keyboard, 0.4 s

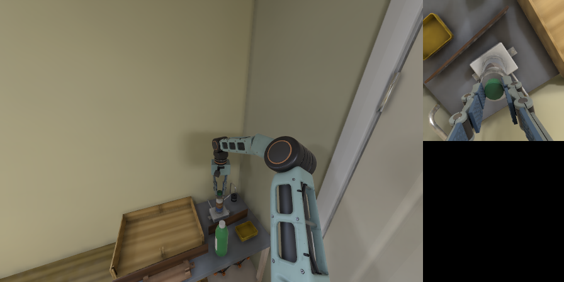R 46 551 615, 0 100 0, -100 0 -2, 29. Base. Camera 740, 0 38 92, 100 0 0

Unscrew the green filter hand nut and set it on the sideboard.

> d1 r2 e25 z8
